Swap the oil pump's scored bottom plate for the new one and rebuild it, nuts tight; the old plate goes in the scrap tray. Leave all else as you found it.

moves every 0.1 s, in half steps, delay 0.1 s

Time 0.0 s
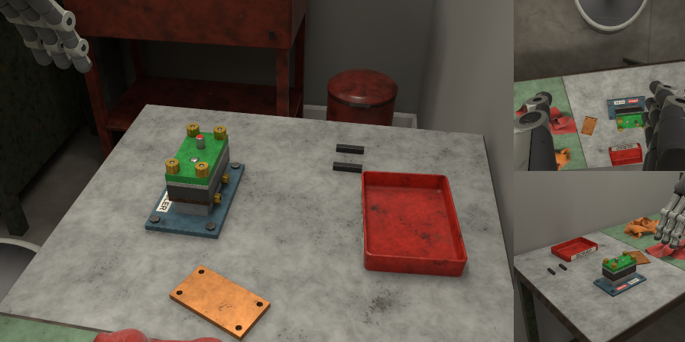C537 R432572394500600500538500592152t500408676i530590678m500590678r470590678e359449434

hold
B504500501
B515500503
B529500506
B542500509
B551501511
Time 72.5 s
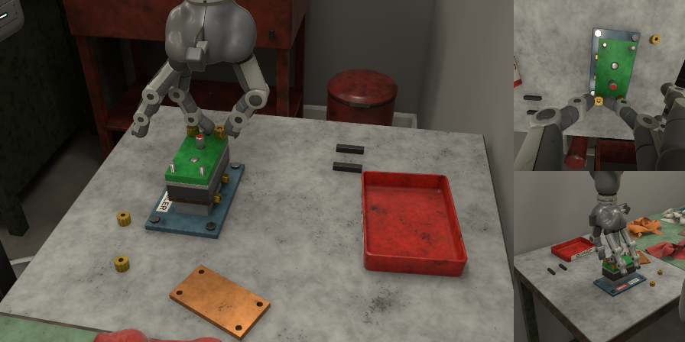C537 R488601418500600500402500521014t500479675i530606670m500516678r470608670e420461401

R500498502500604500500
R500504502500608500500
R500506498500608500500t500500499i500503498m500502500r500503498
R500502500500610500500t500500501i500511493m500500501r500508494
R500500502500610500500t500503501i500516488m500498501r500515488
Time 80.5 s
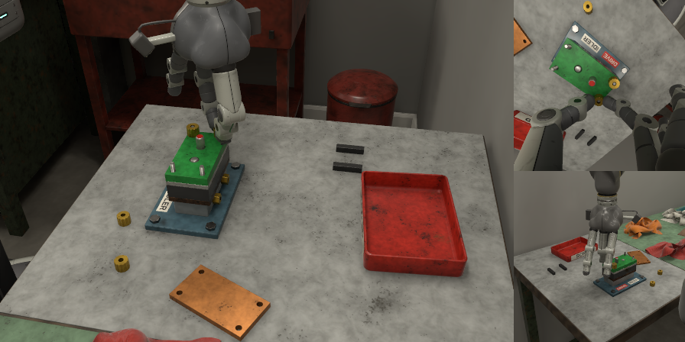C537 R488601418500600500451500587011t500480675i530613666m500515677r470613666e422459410

R500500500500394500500i500492505r500492505
R500500500500396500500i500492505r500492505
R500500500500420500500t500505498i500498501m500492497r500498501
R500498500500462500500t500501500i500504497m500499500r500504497
R500496500500518500500t500498500m500501500
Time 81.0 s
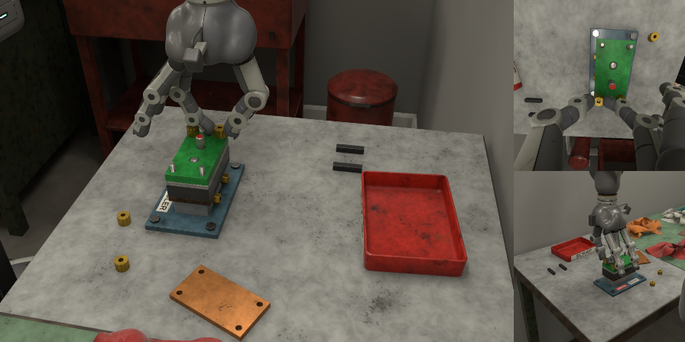C537 R488601418500600500402500518012t500480675i530603672m500515678r470604672e421461401

R500494502500574500500t500497500m500503500
R500496502500602500500t500497499i500502499m500503499r500502499
R500502500500608498500
R500506498500608500500t500499500i500504498m500503500r500504498
R500504500500608500500i500509494r500509494
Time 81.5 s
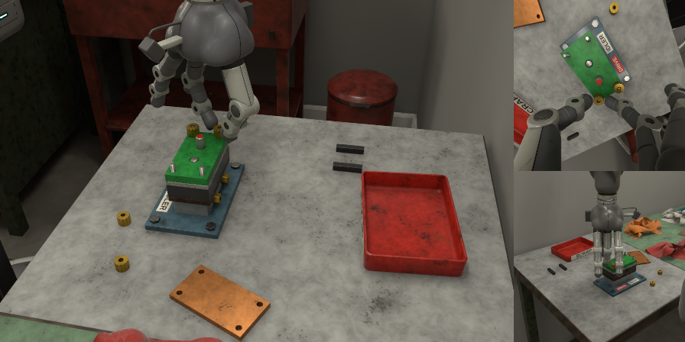C537 R488601418500600500442500582019t500477675i530609668m500519677r470610668e421459407

R502500500500610500500t500503501i500515489m500497501r500514489
R500500500500610500500
R500500500500588500500t500504500m500496500
R500498500500544500500t500502499m500497499
R498498500500488500500t500506498i500497503m500491497r500497503
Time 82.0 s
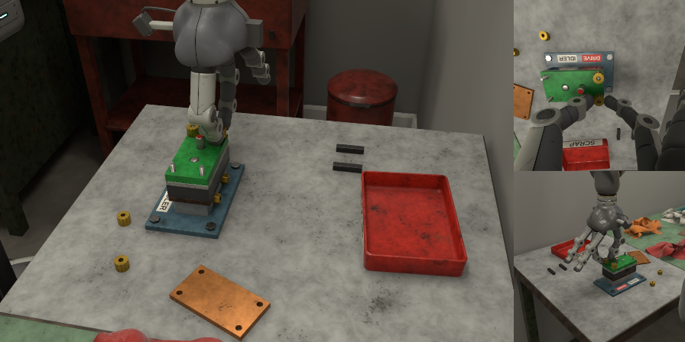C537 R488601418500600500531500595015t500479676i530624657m500517678r470624657e423457415

R498500500500432500500t500510496i500493506m500485494r500493506
R498500500500400500500t500512496i500493506m500483493r500493506
R500500498500390500500i500492506r500492506
R500500500500390500500i500492506r500492506
R500500500500392500500i500492506r500492506
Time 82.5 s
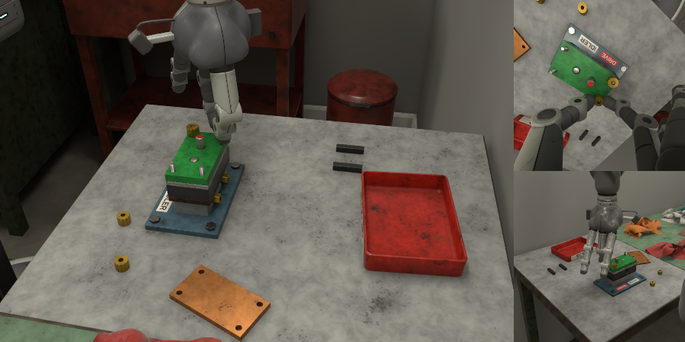C537 R488601418500600500457500590011t500481675i530616664m500515677r470615664e422458410

R500500500500392500500i500492505r500492505
R500500500500394500500i500492505r500492505e494508475
R500500500500408500500t500507497i500497502m500489496r500497502
R500498500500450500500t500502499i500503498m500497499r500503498
R500496500500500500500t500499500i500505497m500501500r500505497
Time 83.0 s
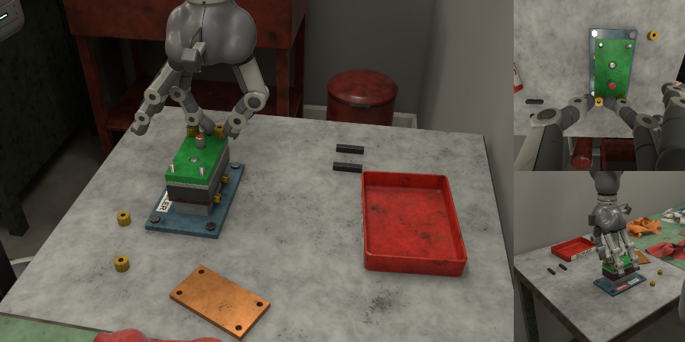C537 R488601418500600500402500519012t500480675i530606671m500515678r470606671e421461402

R500496502500556500500t500498500m500502500
R500496502500596500500t500497500m500503500
R500500500500608500500t500497500
R500504500500608500500
R500504500500608500500t500499500i500506495m500502500r500506495
